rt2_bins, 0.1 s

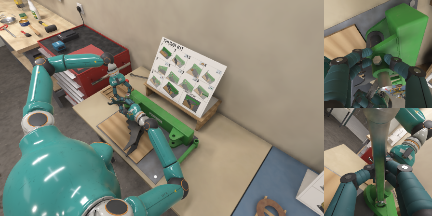R 398 213 185, 0 100 -1, 67 1 74, 0, tips 0 -2 143, 12 0 145, -12 0 145. L 471 270 128, 0 -42 -91, 92 -36 17, 22, tips 0 20 145, 12 -19 147, -12 -20 146. Base. Camera 60 -404 900, 48 44 -75, 68 -73 0

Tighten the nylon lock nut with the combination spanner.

0 125 128 124 129 114 128 255 128 128 128 128 127 128 128 128 128 128 128 128 128 128 128 210 128 128 128 128 128 128 128 128 128 128 128 128
